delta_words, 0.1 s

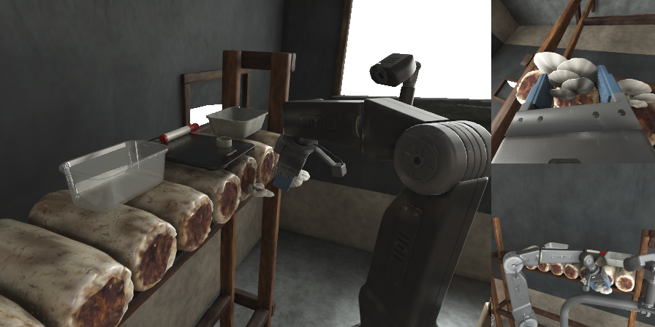R 111 298 745, -14 88 46, -41 37 -83, 73. Camera 342, 1 35 94, 100 -3 0

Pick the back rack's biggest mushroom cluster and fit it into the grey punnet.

R right 1 up 13 tipaway 0 close 1
